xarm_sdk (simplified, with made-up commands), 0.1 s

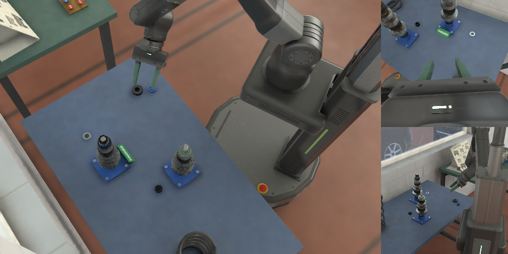R 473 254 145, -14 70 -70, 98 18 -1, 54. Base. Camera 85 864 1397, 13 -39 -91, -89 -46 7
arm.set_servo_cartesian([473.5, 253.9, 145.3, -179.4, -45.2, 100.2])
arm.set_gripper_position(420)
base.move(0.0, 0.0, 0.0)

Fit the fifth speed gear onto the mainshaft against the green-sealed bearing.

arm.set_servo_cartesian([506.3, 233.8, 118.8, -180.0, -44.9, 96.9])
